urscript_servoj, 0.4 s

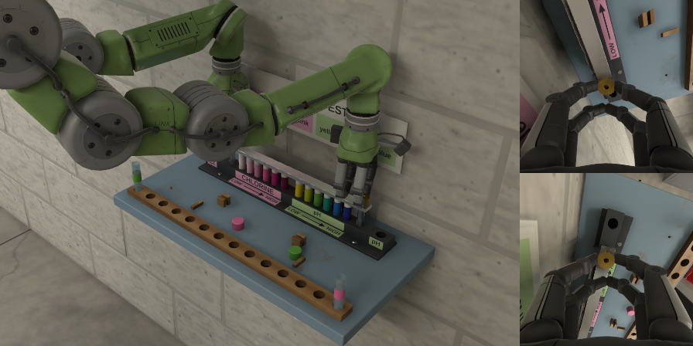R joints 15 32 30 36 138 121 -73, 626 -344 93, 0 0 -100, -96 -29 0, 18, tips 18 -17 146, 18 17 146, -18 5 142, -18 -6 142. L joints -20 50 1 46 139 120 139, 637 -4 94, 0 0 -100, -94 34 0, 17, tips 19 16 146, 18 -17 146, -18 -6 142, -18 4 142. Torso joints 793. Base. Camera -230 -861 770, 63 56 -54, 66 -75 1
servoj([0.2617, 0.5567, 0.5290, 0.6256, 2.4164, 2.1124, -1.2785]) # right
rq_move(218) # right
set_thumb([0.018, -0.017, 0.146]) # right
set_index([0.018, 0.017, 0.146]) # right
set_middle([-0.018, 0.005, 0.142]) # right
set_ring([-0.018, -0.006, 0.142]) # right
servoj([-0.3481, 0.8698, 0.0244, 0.8050, 2.4237, 2.1003, 2.4267]) # left
rq_move(220) # left
set_thumb([0.019, 0.016, 0.146]) # left
set_index([0.018, -0.017, 0.146]) # left
set_middle([-0.018, -0.006, 0.142]) # left
set_ring([-0.018, 0.004, 0.142]) # left
set_torso([0.793])
set_base([0.000, 0.000, 0.0000])

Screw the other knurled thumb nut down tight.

servoj([0.2616, 0.7082, 0.3235, 0.6618, 2.4311, 2.0928, -0.3071]) # right
rq_move(248) # right
set_thumb([0.018, 0.001, 0.137]) # right
set_index([0.018, -0.012, 0.132]) # right
set_middle([-0.018, -0.010, 0.133]) # right
set_ring([-0.018, 0.010, 0.133]) # right
servoj([-0.3589, 0.9584, 0.0178, 0.6462, 2.4904, 1.9825, 1.5807]) # left
rq_move(250) # left
set_thumb([0.019, -0.005, 0.137]) # left
set_index([0.018, 0.012, 0.132]) # left
set_middle([-0.018, 0.011, 0.133]) # left
set_ring([-0.018, -0.013, 0.133]) # left
set_base([0.000, 0.000, 0.0001])
